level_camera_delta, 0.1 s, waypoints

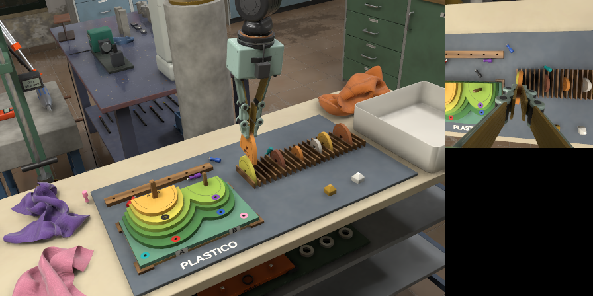R 22 578 1045, -12 99 2, 94 10 34, 9. Camera 751, -5 52 85, 100 9 0

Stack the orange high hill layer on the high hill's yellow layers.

R484482485501514513491
